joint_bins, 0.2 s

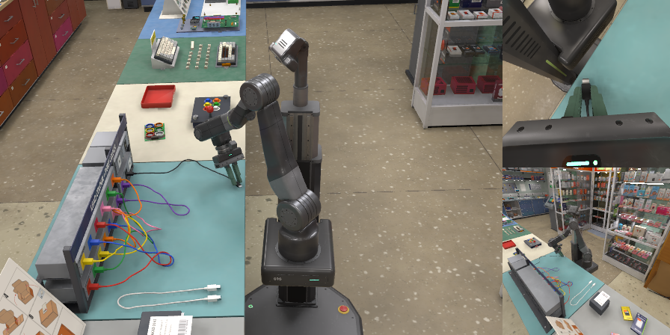R joints 125 29 94 6 86 -169, -161 -242 18, 38 34 -86, 66 -75 0, 15. Torso joints 315. Base. Camera 1596 -13 1228, -83 -8 -54, -8 100 -3

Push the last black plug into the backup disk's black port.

128 127 126 128 131 128 0 128 128 128 128
